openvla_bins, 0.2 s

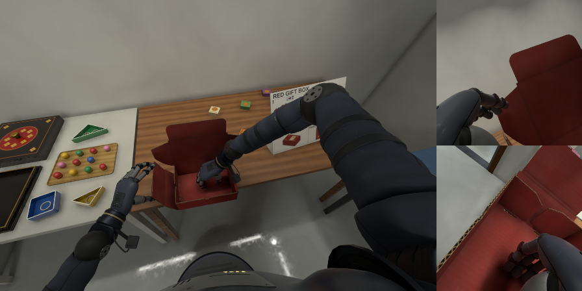R -32 170 743, 6 64 76, -98 18 -8, 40, tips 15 19 124, 21 75 125, 4 74 125, -13 75 122, -27 77 109. L -227 126 584, 35 -11 93, 1 99 11, 96, tips 14 12 123, 21 -106 124, 4 -106 126, -13 -107 122, -28 -104 102. Base. Head -9 52. Camera 1486, 0 -62 -78

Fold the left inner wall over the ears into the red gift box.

128 128 128 128 128 128 133 128 128 128 128 128 128 128 129 127 128 128 128 128 128 128 150 119 128 118 135 125 255 128 127 128 128 128 128 128 128 128 128 128 128 128 128 128 128 128 128 128 128
